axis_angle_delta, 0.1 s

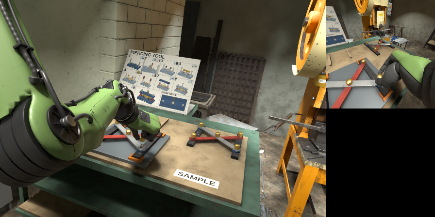R 422 -349 87, 43 26 -87, 54 -84 1, 6, tips 15 31 124, 16 59 126, 7 45 62, -10 42 56. Base. Camera -205 -603 427, 90 28 -34, 34 -94 10

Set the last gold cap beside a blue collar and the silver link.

position: 0.0 0.1 -0.5; rotation: 0.18 0.85 0.49 0.3; gripper: 0.0; thumb: 0.1 1.2 -0.3; index: 0.2 -1.1 -0.4; middle: 0.0 0.0 0.0; ring: 0.0 0.0 0.0
base: 0.0 0.0 0.0
